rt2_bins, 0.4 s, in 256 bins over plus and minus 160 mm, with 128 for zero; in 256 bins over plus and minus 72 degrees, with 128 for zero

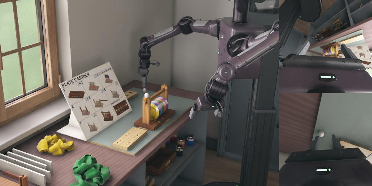R 530 -489 72, 1 1 -100, 10 100 1, 44. L 258 364 240, 15 -55 -82, 96 27 0, 110. Base. Camera 522 1985 973, 2 -93 -36, -100 -2 0

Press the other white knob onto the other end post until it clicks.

0 128 113 120 127 128 124 154 128 128 128 128 128 128 0 128 128 128
